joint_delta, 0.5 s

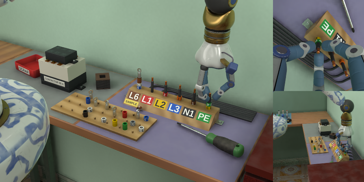R joints 23 58 6 73 -7 49 -128, 598 -194 791, 0 0 -100, -39 92 0, 13, tips 0 -14 145, 13 7 145, -12 8 145. Torso joints 519. Base. Camera -151 -544 1243, 69 54 -48, 62 -78 1

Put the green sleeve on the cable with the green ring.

R492399505650498452525505t500498501i501501501m497501502 B500500500
